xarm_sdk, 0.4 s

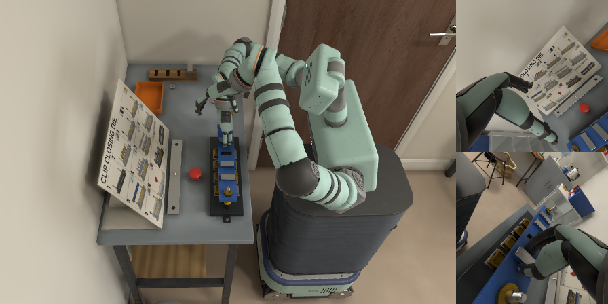R 423 -76 110, 1 0 -100, 3 100 0, 27, tips 13 19 105, 21 59 106, 6 59 105. L 465 52 391, 0 0 -100, -100 0 0, 81, tips 13 10 103, 18 -89 104, 3 -90 105. Base. Camera 511 822 1195, -7 -61 -79, -100 4 5
right.set_servo_cartesian([423.4, -76.5, 110.2, -179.8, 0.3, 178.5])
right.set_gripper_position(283)
right.move_thumb(13.1, 19.5, 104.6)
right.move_index(20.6, 59.1, 105.7)
right.move_middle(5.6, 58.8, 105.0)
left.set_servo_cartesian([465.3, 52.4, 391.3, 179.9, 0.1, -89.9])
left.set_gripper_position(850)
left.move_thumb(12.7, 10.3, 103.3)
left.move_index(17.8, -89.0, 104.3)
left.move_middle(3.4, -89.5, 105.2)
base.move(0.0, 0.0, 0.0)

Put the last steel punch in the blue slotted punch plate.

right.set_servo_cartesian([423.7, -75.8, 125.7, -179.8, 0.3, 178.6])
right.set_gripper_position(338)
right.move_thumb(13.0, 17.2, 104.6)
right.move_index(19.9, 61.6, 105.7)
right.move_middle(5.6, 62.2, 105.0)
left.set_servo_cartesian([465.3, 52.5, 391.4, 179.9, 0.0, -89.9])
base.move(-0.2, 0.0, 0.0)
